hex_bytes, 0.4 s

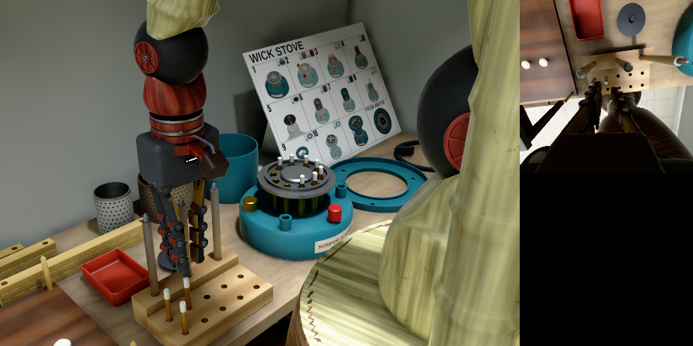R -101 431 594, -1 100 0, 77 0 64, 18. Camera 564, 0 46 89, 100 1 0

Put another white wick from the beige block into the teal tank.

817800992800800800DD7
